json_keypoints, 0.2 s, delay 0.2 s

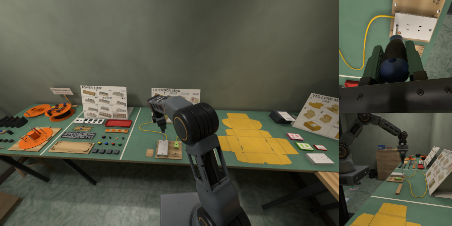R 528 176 203, 3 -17 -98, -98 -20 1, 31. Base. Camera 24 162 745, 75 -4 -65, -6 -100 0
{"arm": {"points": [524.5, 197.5, 320.9, 553.0, 181.7, 202.6, 502.8, 171.3, 203.0]}, "base": [0.0, 0.0, 0.000]}

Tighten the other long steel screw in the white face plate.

{"arm": {"points": [542.8, 192.5, 318.8, 543.4, 162.4, 200.8, 513.4, 191.7, 200.6]}}
